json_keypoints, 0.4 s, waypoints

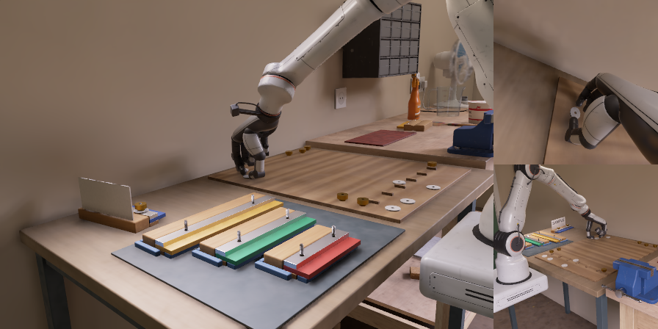R 720 48 8, -1 1 -100, 94 -33 -1, 17, tips 24 40 155, 24 94 157, 9 62 105, -14 57 94, -30 56 84. Camera -38 858 317, 67 -71 -24, -73 -68 -4
{"arm": {"points": [721.1, 47.1, 128.1, 702.6, 53.8, 8.3, 737.2, 41.6, 7.9], "thumb": [23.9, 39.8, 154.9], "index": [24.1, 93.9, 156.8], "middle": [9.1, 61.8, 105.2], "ring": [-13.8, 57.1, 93.6], "little": [-30.1, 55.9, 84.4]}}

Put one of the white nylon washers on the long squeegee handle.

{"arm": {"points": [721.1, 46.7, 127.4, 706.9, 51.9, 7.5, 732.7, 42.8, 7.2], "thumb": [24.8, 45.1, 154.9], "index": [25.5, 86.0, 156.9], "middle": [8.3, 61.6, 105.0], "ring": [-13.9, 57.2, 93.2], "little": [-30.5, 55.9, 83.9]}}
